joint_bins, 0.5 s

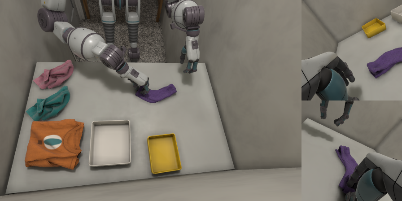R joints 32 22 -42 104 41 -59 -14, 588 67 24, 9 13 -99, 53 84 16, 13, tips 21 41 153, 30 74 155, 6 74 154. L joints 6 19 6 131 11 -90 18, 509 320 113, 0 0 -100, -98 -21 0, 42, tips 21 -27 153, 30 -89 155, 6 -89 155. Torso joints 549. Base. Camera 1018 -44 822, -40 18 -90, 15 98 13

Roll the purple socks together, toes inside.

126 128 129 127 129 135 125 1 128 134 128 128 121 128 128 122 128 128 128 128 128 128 128 128 89 128 128 128 128 128 128 128 128 128 128 128 128 128
